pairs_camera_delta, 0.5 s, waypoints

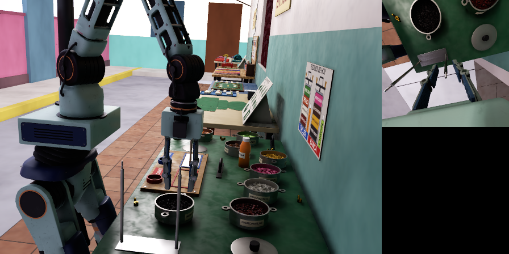R -28 136 890, -6 96 26, 99 9 -10, 45. Base. Camera 548, 5 -97 -25

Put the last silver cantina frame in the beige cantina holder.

position x=-1 y=+13 z=+3 rotation rx=-0.1 ry=+0.0 rz=-0.2
